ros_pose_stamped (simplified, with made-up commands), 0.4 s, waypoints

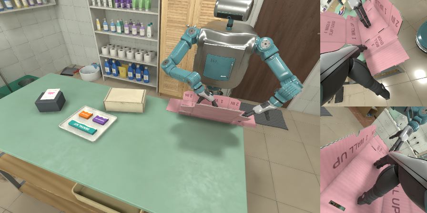R 513 -2 795, 10 3 -99, -9 100 3, 96, tips 15 -12 122, 21 106 124, 5 106 126. L 503 298 810, -7 19 -98, -36 91 20, 96, tips 15 13 123, 26 -142 98, 4 -153 101. Base. Camera 1382 25 1465, -73 -28 -63, -38 92 3
right_pose: {position: {x: 0.5132, y: -0.0015, z: 0.7950}, orientation: {x: -0.045, y: 0.998, z: 0.015, w: 0.050}}
right_gripper: {position: 0.0960}
right_thumb: {thumb_x: 0.0153, thumb_y: -0.0120, thumb_z: 0.1224}
right_index: {index_x: 0.0212, index_y: 0.1060, index_z: 0.1241}
right_middle: {middle_x: 0.0046, middle_y: 0.1060, middle_z: 0.1256}
left_pose: {position: {x: 0.5031, y: 0.2979, z: 0.8098}, orientation: {x: 0.184, y: -0.978, z: -0.098, w: 0.015}}
left_gripper: {position: 0.0960}
left_thumb: {thumb_x: 0.0149, thumb_y: 0.0127, thumb_z: 0.1228}
left_index: {index_x: 0.0263, index_y: -0.1420, index_z: 0.0984}
left_middle: {middle_x: 0.0041, middle_y: -0.1534, middle_z: 0.1014}
base: {forward: 0.0000, left: 0.0000, turn_left: 0.000}

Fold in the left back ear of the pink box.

right_pose: {position: {x: 0.5120, y: -0.0020, z: 0.7878}, orientation: {x: -0.046, y: 0.998, z: 0.004, w: 0.046}}
right_thumb: {thumb_x: 0.0152, thumb_y: -0.0080, thumb_z: 0.1228}
right_index: {index_x: 0.0211, index_y: 0.1051, index_z: 0.1241}
right_middle: {middle_x: 0.0052, middle_y: 0.1080, middle_z: 0.1261}
left_pose: {position: {x: 0.4841, y: 0.2642, z: 0.8251}, orientation: {x: 0.195, y: -0.977, z: -0.084, w: 0.017}}
left_thumb: {thumb_x: 0.0148, thumb_y: 0.0127, thumb_z: 0.1229}
left_index: {index_x: 0.0281, index_y: -0.1442, index_z: 0.0952}
left_middle: {middle_x: 0.0047, middle_y: -0.1537, middle_z: 0.1012}
base: {forward: 0.0000, left: 0.0001, turn_left: 0.000}
